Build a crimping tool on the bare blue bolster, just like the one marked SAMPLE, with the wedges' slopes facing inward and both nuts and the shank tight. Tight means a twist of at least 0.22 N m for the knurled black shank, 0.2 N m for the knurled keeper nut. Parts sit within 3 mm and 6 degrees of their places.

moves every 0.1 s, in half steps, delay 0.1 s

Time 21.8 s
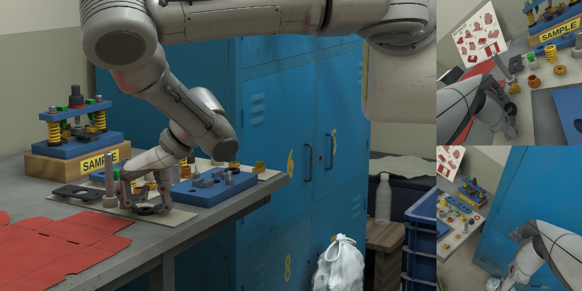C515 R553543692507599486416513552104t509490633i525612635m507613635r489613631e638538711 L464620578499600509599502489015t516472622i518427623m507453577r489456568e465524500

L502480498t500491498m500500497r500500497
L502480498t500491498i501509497m500500497r500499497
Lt500491498m500500497r500499497
Lt500491498m500500497r500499497
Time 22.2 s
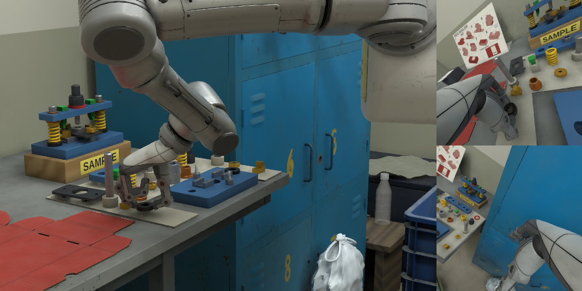C515 R553543692507599486416513552104t509490633i525612635m507613635r489613631e638538711 L464617578499600509599502489015t516472622i518428624m507453573r489456564e465522499

Lt500491498m500500497r500499497
Lt500491498m500499497
Lt500491498r500499499
Lt500491498
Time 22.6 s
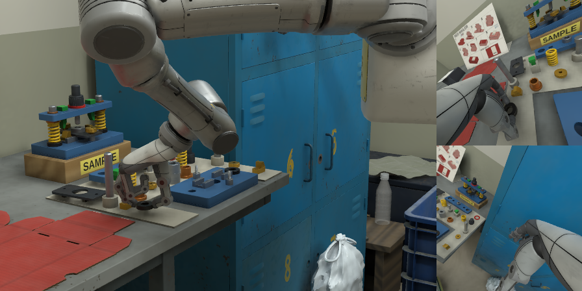C515 R553543692507599486416513552104t509490633i525612635m507613635r489613631e638538711 L464617578499600509599502489015t516472622i518428624m507452568r489454561e465522499

L503498495t500491498
Lt500491498
Lt500491498
Lt500491498
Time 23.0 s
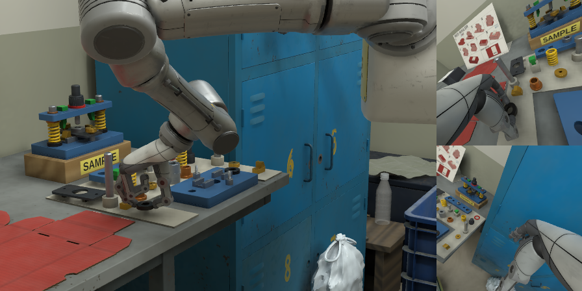C515 R553543692507599486416513552104t509490633i525612635m507613635r489613631e638538711 L464617578499600509599502489016t516472622i518428624m507452568r489454560e465522499

Lt500491498
L502496500t500491498
L507482503t500491498
L514466509500502500500t500491498e497472513
L530466524500506500500t500491498e494476528
L546474541500508500500t500491498e492490547
